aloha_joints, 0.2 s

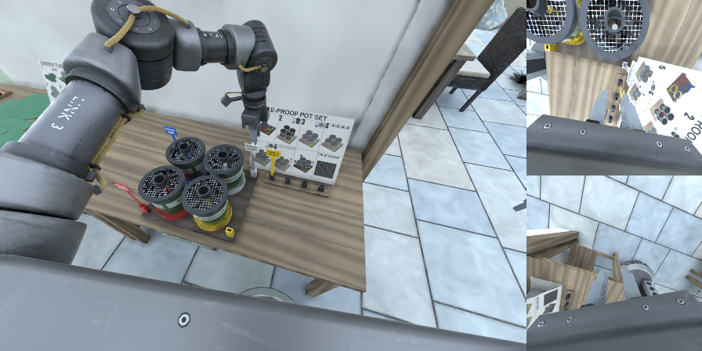R joints 113 9 103 102 69 20 44, 411 -578 341, 0 0 -100, -91 -42 0, 26. L joints 105 4 -118 64 -72 25 53, 627 111 300, -1 0 -100, 99 -14 -1, 24. Torso joints 825. Base. Camera 124 11 752, 60 9 -80, 14 -99 0
[1.827, 0.067, -2.061, 1.119, -1.254, 0.439, 0.920, 0.22, 1.980, 0.150, 1.797, 1.773, 1.205, 0.340, 0.766, 0.23, 0.825, 0.000, 0.000, 0.000]

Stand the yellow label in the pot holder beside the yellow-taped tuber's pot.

[1.763, -0.103, -2.136, 0.850, -1.239, 0.525, 0.848, 0.22, 1.980, 0.150, 1.797, 1.772, 1.205, 0.342, 0.767, 0.23, 0.825, 0.000, 0.000, 0.000]
